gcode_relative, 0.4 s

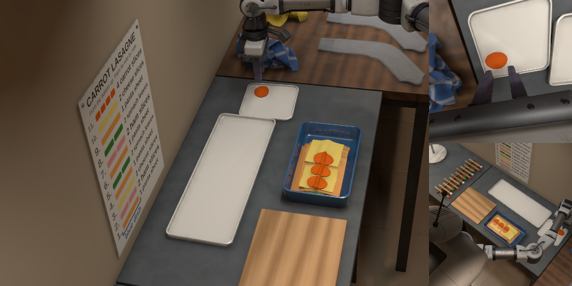R 828 -255 882, -2 -2 -100, -7 100 -2, 27. Base. Camera 403 1284 1980, 27 -72 -64, -96 -28 -9

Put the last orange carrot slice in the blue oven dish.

G91 G1 X0.4 Y-1.6 Z-4.8 A0.4 B0.0 C16.7 S27.0
